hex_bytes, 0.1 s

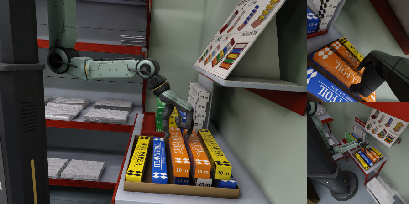R 111 304 738, 0 98 -20, 100 0 -1, 33, tips 19 20 149, 20 92 150, 8 52 90, -14 49 79. Base. Camera 1210, 2 25 97, 100 -7 0

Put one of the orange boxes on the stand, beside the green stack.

8127FE86680C7F37FDB69800800800800800800800800800800800800800800800
